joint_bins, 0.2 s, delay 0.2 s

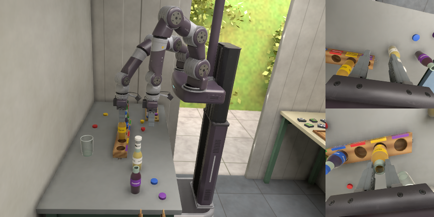R joints -44 63 11 61 0 45 45, 432 173 174, -1 -1 -100, 1 100 -1, 25. L joints 27 14 37 123 0 6 -27, 280 300 224, -1 0 -100, 1 100 0, 44. Torso joints 826. Base. Camera 334 1348 744, -9 -92 -39, -99 7 8

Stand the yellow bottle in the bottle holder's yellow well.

128 133 128 125 128 126 128 0 128 128 128 128 128 128 128 119 128 128 128 128
